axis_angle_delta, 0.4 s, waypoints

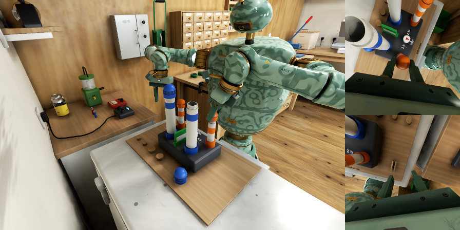R 394 -281 161, 8 3 -100, 34 -94 0, 48. L 447 42 208, 0 -35 -94, -100 1 0, 35. Camera 940 298 516, -64 -59 -49, -67 74 -4

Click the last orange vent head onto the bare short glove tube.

right position: 0.0 0.0 0.0
left position: 0.0 0.0 -1.4; gripper: 2.5
